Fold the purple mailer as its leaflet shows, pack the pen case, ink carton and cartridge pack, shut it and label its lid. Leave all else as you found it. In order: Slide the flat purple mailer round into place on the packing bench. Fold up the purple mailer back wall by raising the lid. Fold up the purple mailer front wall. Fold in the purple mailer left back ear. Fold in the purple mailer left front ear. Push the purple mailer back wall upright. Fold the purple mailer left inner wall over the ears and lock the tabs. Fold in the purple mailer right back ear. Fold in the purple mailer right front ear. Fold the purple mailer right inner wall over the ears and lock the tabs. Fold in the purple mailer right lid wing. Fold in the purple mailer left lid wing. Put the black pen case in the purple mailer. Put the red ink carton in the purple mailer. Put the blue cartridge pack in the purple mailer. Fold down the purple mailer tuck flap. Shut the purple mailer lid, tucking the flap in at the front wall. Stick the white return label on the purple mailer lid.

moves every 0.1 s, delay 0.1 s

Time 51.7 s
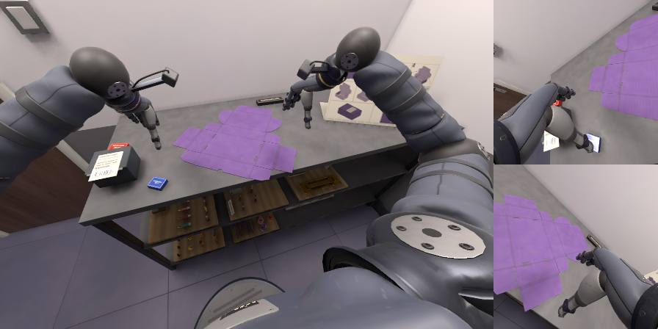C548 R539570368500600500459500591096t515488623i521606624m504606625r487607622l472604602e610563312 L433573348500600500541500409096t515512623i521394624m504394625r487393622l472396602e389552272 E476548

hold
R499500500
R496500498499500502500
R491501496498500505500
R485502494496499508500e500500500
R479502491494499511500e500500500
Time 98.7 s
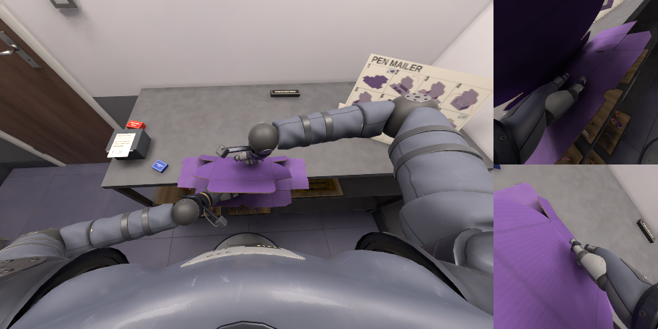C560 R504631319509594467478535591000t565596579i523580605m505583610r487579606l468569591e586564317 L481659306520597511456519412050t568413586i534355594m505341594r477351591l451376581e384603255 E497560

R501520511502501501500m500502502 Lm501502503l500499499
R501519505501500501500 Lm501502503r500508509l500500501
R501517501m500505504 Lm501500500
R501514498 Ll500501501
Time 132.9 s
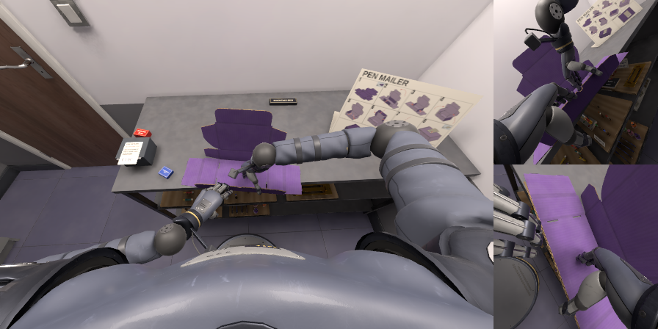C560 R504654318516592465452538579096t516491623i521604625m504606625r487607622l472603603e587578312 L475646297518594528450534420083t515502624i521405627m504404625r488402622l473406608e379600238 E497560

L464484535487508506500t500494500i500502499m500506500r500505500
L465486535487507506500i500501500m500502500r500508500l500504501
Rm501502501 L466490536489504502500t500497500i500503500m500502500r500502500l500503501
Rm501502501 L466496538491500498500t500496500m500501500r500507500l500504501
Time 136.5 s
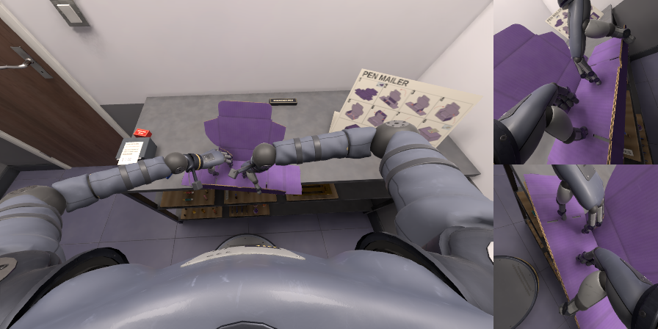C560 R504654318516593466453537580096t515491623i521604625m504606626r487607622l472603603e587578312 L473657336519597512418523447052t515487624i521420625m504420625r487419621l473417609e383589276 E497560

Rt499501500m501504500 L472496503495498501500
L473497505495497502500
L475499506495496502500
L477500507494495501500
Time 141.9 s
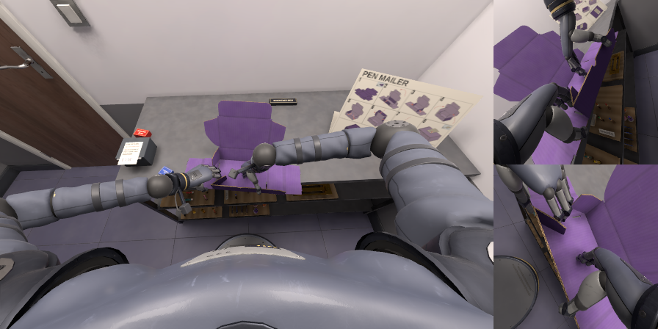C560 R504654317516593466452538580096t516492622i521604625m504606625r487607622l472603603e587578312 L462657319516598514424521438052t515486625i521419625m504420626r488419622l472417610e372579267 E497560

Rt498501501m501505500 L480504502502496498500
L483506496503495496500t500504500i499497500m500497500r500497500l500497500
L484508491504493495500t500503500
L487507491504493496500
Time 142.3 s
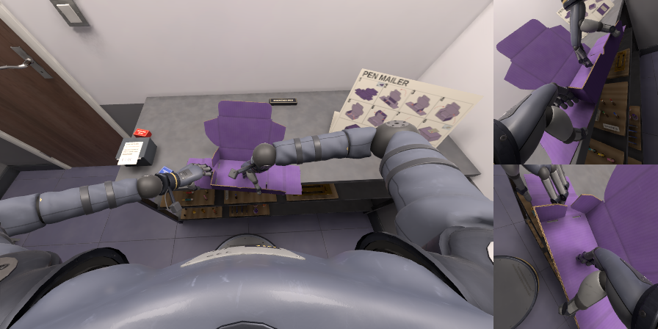C560 R504654317516593466452538580096t516490623i521604625m504607625r487607622l472603603e587578312 L454658320519597517428525435056t515489625i521418625m504418626r488417622l472414610e369578260 E497560

L493505495502496498500
Rm502504500
hold
hold
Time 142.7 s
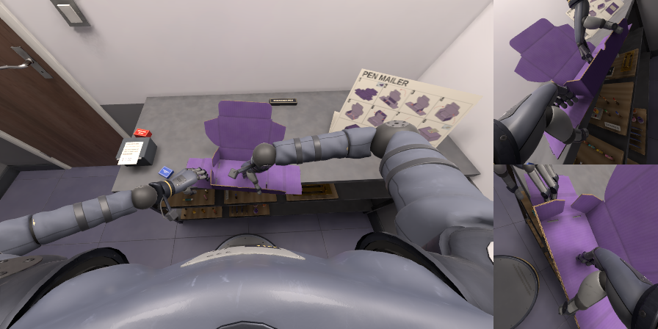C560 R504654317516592465453538579096t515490623i521604625m504607625r487607622l472603603e587578312 L451660318521595522433530432059t515490625i521416625m504416626r488416621l472413610e368582251 E497560

L500500501
Rm501504501
L500500501
L501500501
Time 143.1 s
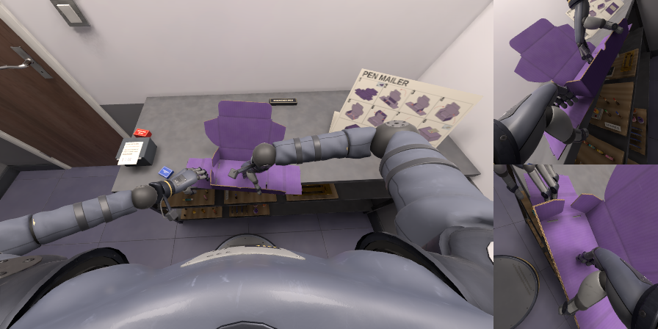C560 R504654317516592465453538579096t516490623i521604625m504607625r487607622l472603603e587578312 L451660318521595521433530432059t515490625i521416625m504416626r488416621l472413610e368582251 E497560

Rm501503501
hold
hold
Rt498503500
hold
Rt498502500m502503502
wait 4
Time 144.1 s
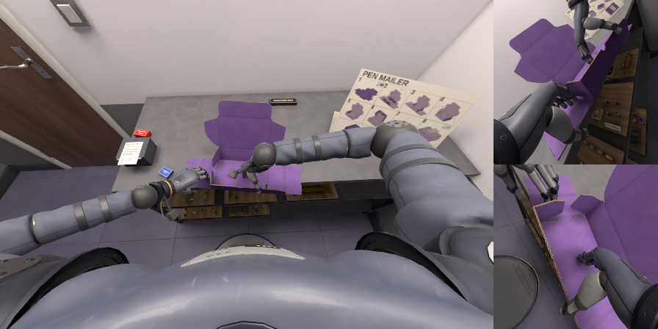C560 R504654318516593466453538580096t515491623i521604625m504606626r487607622l472603603e587578312 L451660318521595521433530432059t515490625i521416625m504416626r488416621l472413610e368582251 E497560

hold
Rm501504500
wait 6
Rt499501500
hold
hold
hold
hold
L488482502
L478467504500499501500t500504500i500496500m500496500r500496500l501498500
L479471506498495503500
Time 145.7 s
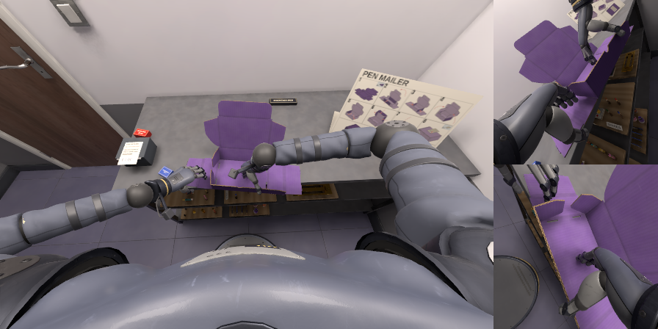C560 R504654317516593465453538579096t515491622i521604625m504606625r487607622l472603603e587578312 L447654318520595522433530432060t515490625i521416625m504416626r488415622l472413610e367578250 E497560

Rm501504500 L486484506496490506500l500497499e495481504
L489492507495487509500t500505500i500495500m500495500r500495500l499495498e499491508
L490496508494486510500e501499508
L490498508494486510500t500508500i500493500m500492500r500493500l500493498
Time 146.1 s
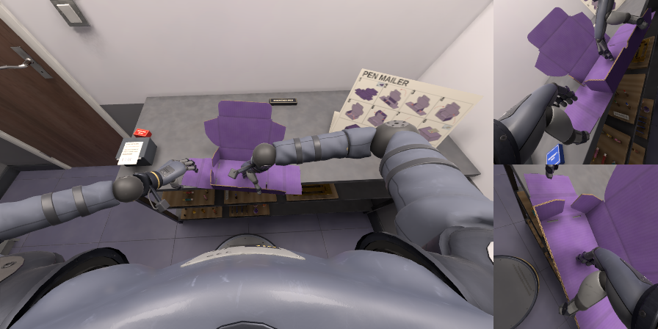C560 R504654317516592465453538579096t515491622i521604625m504607625r487607622l472603603e587578312 L440647321508598519442519421071t515496625i521410626m504410626r488409622l473411609e364569251 E497560

Rm502504501 L490498509495486510500t500505500i500496500m500496500r500496500l499493497
L490498511495486510500t500508500i500493500m500492500r500492500l500492497
L492498511494486510500t501505500m500495500r500495500l499494498
L494499512494486510500t501507499i500495500m500492500r500492500l500494497
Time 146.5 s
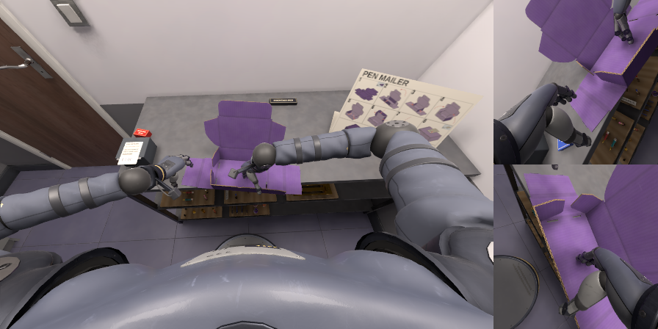C560 R504654317516592465453538579096t515491622i521604625m504607625r487607622l472603603e587578312 L435647324490599510459505409088t514505625i521402626m504402626r488401622l472402606e365571256 E497560

Rm501504502 L495500513495487509500i500495499l500496498
L496502518496490508500t500505499i500495499m500494500r500494500l500495497
L497504523497493506500m500497499
L502506530
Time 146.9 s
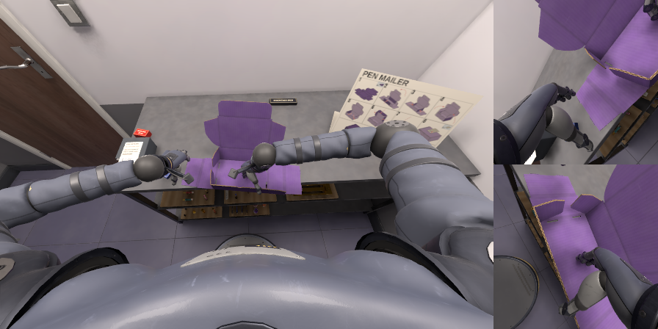C560 R504654318516593466453538580096t515491622i521604625m504606626r487607622l472603603e587578312 L433647330477597500475494403096t515511623i521395624m504395626r488394622l473397603e370576265 E497560

L506508534
L507512532500500500500l499498499e515509521
Rm502504500 L506516527e514508518
R503506496 L503522516
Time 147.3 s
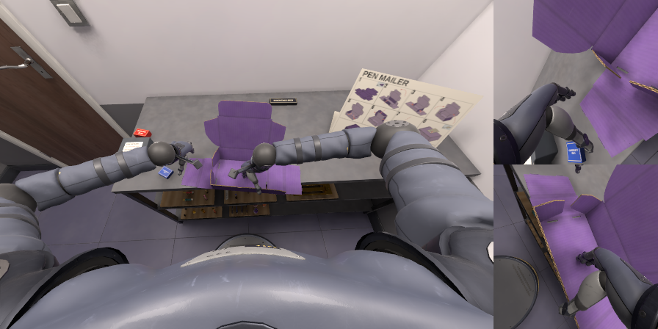C560 R504654317516593466453537580096t516491622i521604625m504606626r487607622l472603603e587578312 L435651343476597499477493403096t515512623i521396625m504394625r488393622l472397603e376581274 E497560

R503503496 L501527506
Rt499501500 L500524500
R502503498m501502500 L499517498
Rm501501500 L499509495
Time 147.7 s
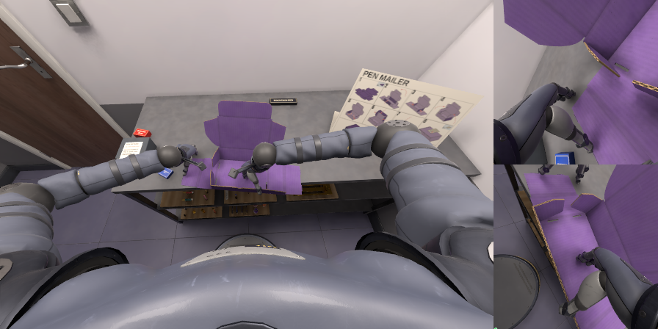C560 R505654317516592464453539579096t516491622i521604625m504609625r487607622l472603603e587578312 L435660345476597499477493403096t515512623i520396625m504394625r488393622l472396602e380585276 E497560

L498507490i501498499
Rm501498500 L498506488
Rm500498501 L498505487i502501500m501503501
Rm500498501 L498505486m501504502
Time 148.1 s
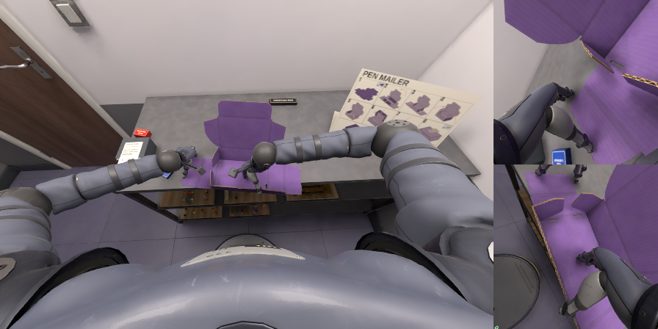C560 R505654317517592463453540579096t516491622i521604625m505609625r487607622l472603603e587578312 L435661342476597501477496403096t515512623i520394624m503391624r488393622l472396602e379586273 E497560

Rm500497501 L497505486
L498505486m501505502
Rm500496501 L498505486i502501500m501506501
L497505485m502507501
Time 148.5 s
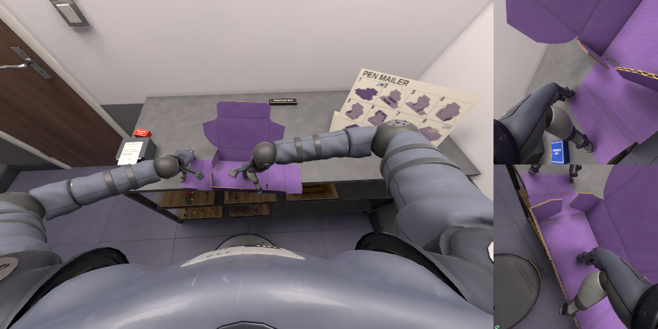C560 R505654317517591463453540578096t515491622i521604625m505608625r487607622l472603603e587578312 L434661338476597502477496403096t515512623i521394624m503390625r488393622l472396602e377585271 E497560

R501504499 L498504486
R501507499 L499499493m502506502
R501509499m499498502 L499492499
R501509498m499500502 L500484500m500502501e496489504
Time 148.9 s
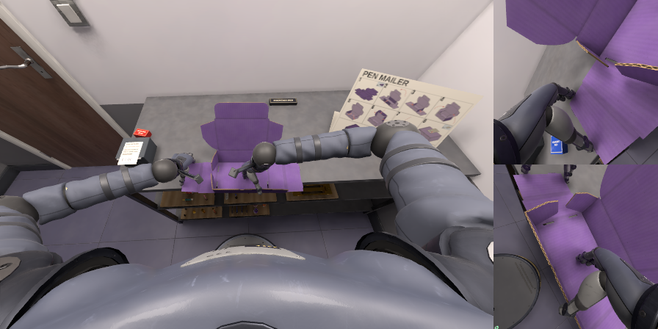C560 R505654317516592464452540579096t515490622i521604625m504604625r487607622l472603603e587578312 L434660334476597500477495403096t515512623i521396625m505397626r488393622l472396602e376585269 E497560

L501478498m499497499
Rm500504501 L501475495i499496499
L500475493m499497499
Rm500505501 L500484496
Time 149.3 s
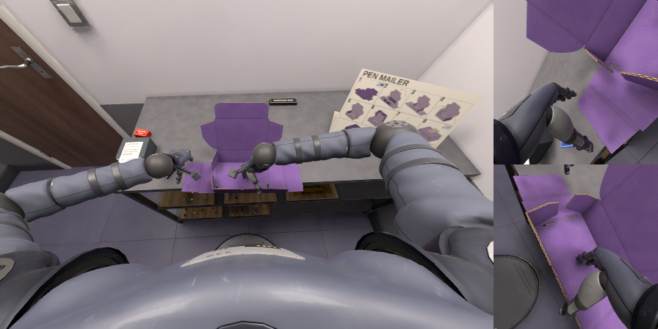C560 R504655317516592465452539579096t515491622i521604625m504602625r487607622l472603603e587578312 L434650332476597499477494403096t515512623i522398625m505395626r488393622l472396602e374580269 E497560

Rm501506501
Rm501507501
hold
Rm501508500
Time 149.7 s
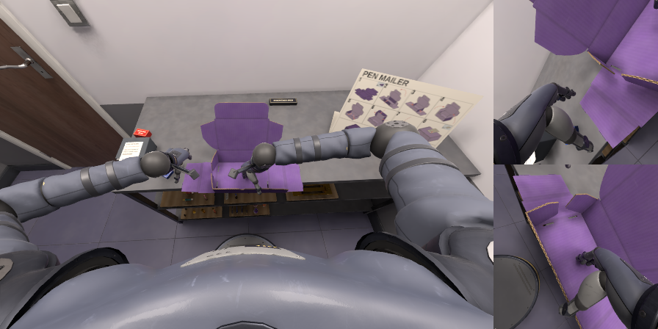C560 R504654317516592465452538579096t515491622i521604625m504603626r487607622l472603603e587578312 L434648332476597499477493403096t515512623i521396625m504394625r488393622l472396602e372579268 E497560

Rm501509500
Rm501510499
Rm501510499
Rm501511499
Rm501511499
Rm501512499
hold
Rm501513499
hold
Rm501514498
hold
Rm501515498 L500501502
hold
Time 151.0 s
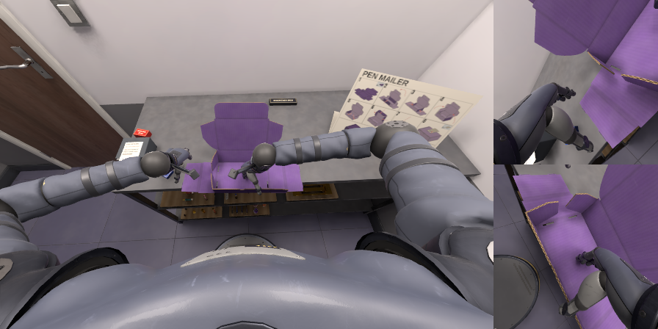C560 R504654317516592465453538579096t515491622i521604625m504604626r487607622l472603603e587578312 L434648332476597499477493403096t515512623i521396625m504394625r488393622l472396602e372579269 E497560

Rt500501501
Rm502516497
hold
Rt499502500
Rm502517497
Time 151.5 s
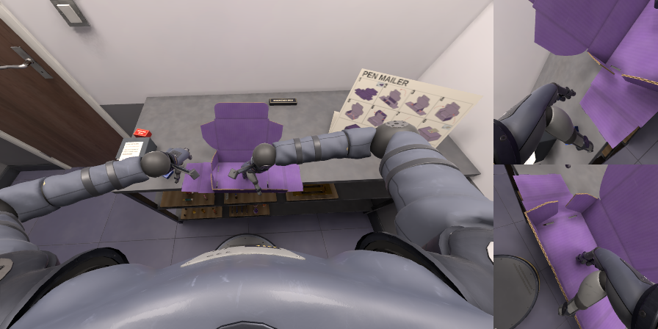C560 R505654317516592465453539579096t516490623i521604625m504605625r487607622l472603603e587578312 L434647332476597499477494403096t515512623i521396625m504394625r488393622l472396602e372579269 E497560

hold
hold
Rm502517497
Rm502518497
hold
hold
Rt498502500
Rm502519496
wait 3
Rm502519496
Rm502520496
hold
hold
Rm502520495 L500502502
hold
hold
Rm502521495
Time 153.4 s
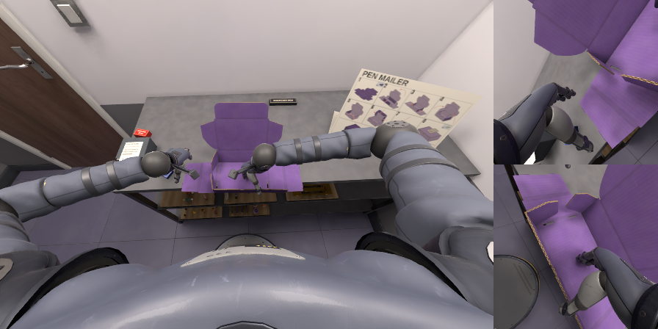C560 R505654317516592465453538579096t516492622i521604625m504606625r487607622l472603603e587578312 L434648332476597499477494403096t515512623i521396625m504394625r488393622l472396602e372579269 E497560

hold
hold
hold
hold
hold
hold
Rm502522495
hold
hold
hold
Rm502522494
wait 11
Rm502523494
hold
hold
hold
hold
hold
hold
Rm503523493
L499501505498501496500t500499501i500499500m500501500r500502500l500501500
L498500509495503490500
L497499512494504485500t500498501i500501501m500502500r500502500l500501501
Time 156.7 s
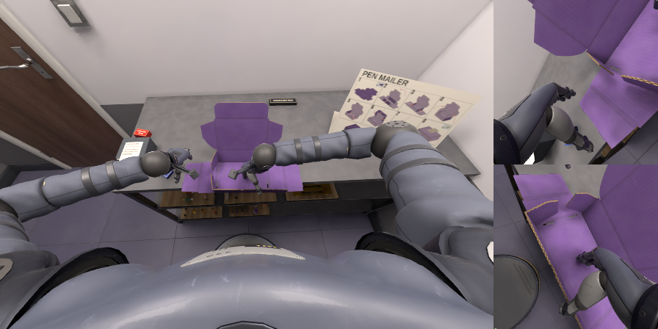C560 R505654317516592465453538579096t516492622i521604625m504606625r487607622l472603603e587578312 L434648332478597499476493403096t515512623i521395625m504394625r488393622l472396602e372578269 E497560

L496498514494505483500r500501500l500502502
Rm502522494 L496499514493505482500t500498501i500504501r500502500l500502501
L497500514493505483500t500490503i500506502m500503501
L498500514494505483500t500496501i500499500m500501500r500502500
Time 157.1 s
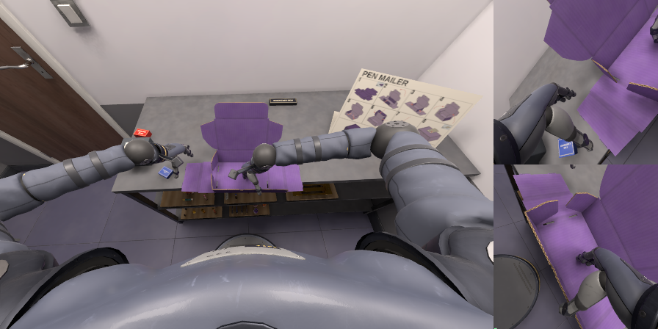C560 R505654317516592465453539580096t516492622i521604625m504607625r487607622l472603603e587578312 L434647337501599490467490406096t515510624i521399626m504396625r488396622l472399604e369573267 E497560

L498501514493505483500t500487502i500502500m500504500l499498499
Rm502522495 L498502514493505483500t500502499i500497499m500499499r500502500l499498499
Rm502521495 L499502513493505483500t500492501i500501500m500502500r500502500
L500502512493505483500t500505499i500495498m500503500r500503500l500499500
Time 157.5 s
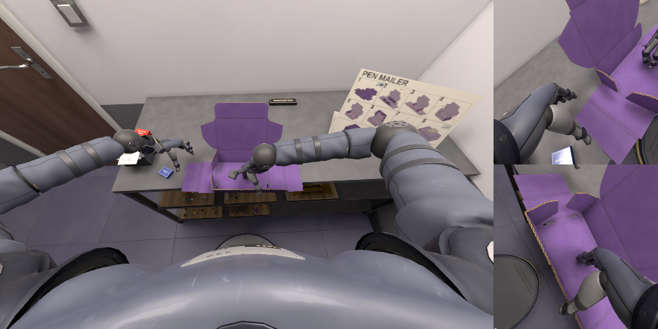C560 R505654317516592465453539579096t516492622i521604625m504607625r487607622l472603603e587578312 L434646341524595479458491410084t515500626i521404627m504399625r488398622l472401605e370572268 E497560

L501503512494505482500i500497498m500503500
L504504513493505483500t500504498i500496498m500504500r500503500l500501501
L506504515491505484500i500496498
L509505516490505485500t500497499m500504500r500504500l500503501
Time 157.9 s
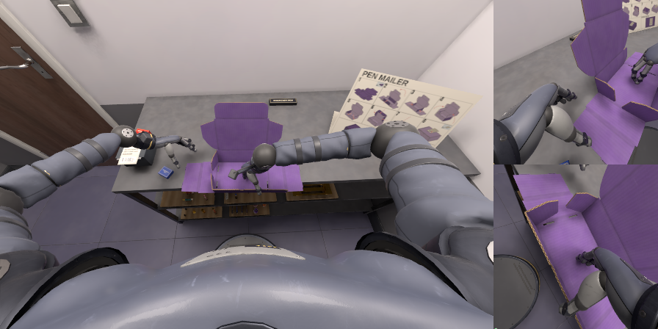C560 R505654317516592465453538579096t516492622i521604625m504606625r487607622l472603603e587578312 L435647346545583468449494414086t515504625i521405627m504402625r488401622l472401605e374579273 E497560

L512506516490505485500t500498500
Rm503521495 L513507515489506485500t500496501i500494499m500501500l499500500
L513508515489506486500t500483501i500501500m500504500r500502500l499499500
Rm503520495 L515508514490505487500t500497500i500500499r500504500l499500500
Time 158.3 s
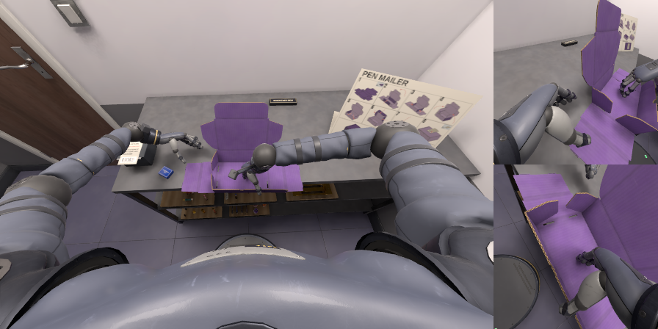C560 R505654317516592465453538579096t516492622i521604625m504606625r487607622l472603603e587578312 L441648351559565452441494420081t515501625i521403627m504405625r488405622l473407608e387588284 E497560

L518508510491504489500t500504499i500504499m500501500r500502500l500499500
L522508505494502493500t500494500i500503500m500504500r500502500l500501500
Rm502520496 L527508500497501497500t500502499i500498499m500501500
L528507496i500501499e499505495
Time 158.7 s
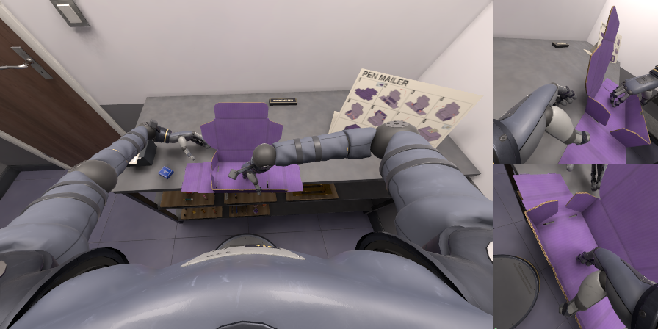C560 R505654317516592465453538579096t516492622i521604625m504606625r487607622l472603603e587578312 L449649354565548441435495424073t515495625i521406626m504409625r488408622l473407608e404593295 E497560

L525506493
L516503491i500504500
L507500488501499501500
L501497485
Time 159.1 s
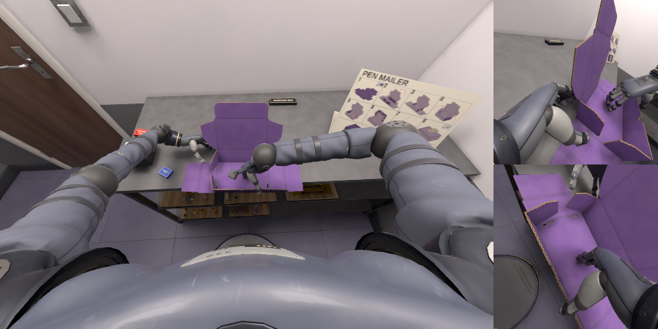C560 R505654317516592465453538580096t516492622i521604625m504606625r487607622l472603603e587578312 L460651350565547440435494425073t515497624i521408625m504410625r488408622l473411609e403595292 E497560

L499496484501500502500
L499497488i501501500
L499499495
L500501500500500500500
